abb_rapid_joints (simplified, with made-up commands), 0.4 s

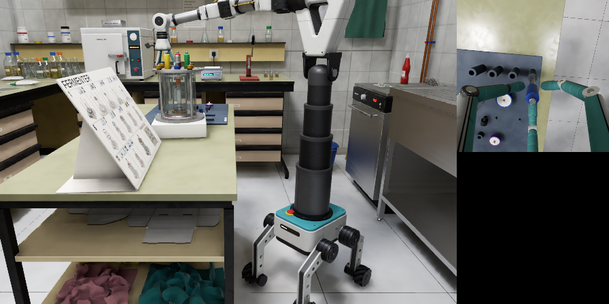R joints 87 96 -101 49 -81 79 -73, 272 -833 978, 0 0 -100, -91 -42 0, 32, tips 0 -22 199, 19 11 199, -19 11 200. Torso joints 452. Base. Camera 1223 870 1157, -61 -74 -30, -77 64 0
MoveAbsJ [87.0,96.1,-101.0,49.2,-80.7,79.2,-72.8], v10, fine, tool0;
g_MoveTo 31.6;
Set_thumb [0.0,-22.0,199.1];
Set_index [19.3,11.1,199.3];
Set_middle [-19.4,11.0,199.7];
Set_torso [451.5];
Set_base [0.0,0.0,0.0];

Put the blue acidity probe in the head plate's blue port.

MoveAbsJ [87.0,96.2,-100.9,49.3,-80.7,79.2,-72.7], v10, fine, tool0;
g_MoveTo 12.5;
Set_thumb [0.0,-15.6,199.1];
Set_index [13.1,7.6,199.3];
Set_middle [-11.3,6.6,199.6];
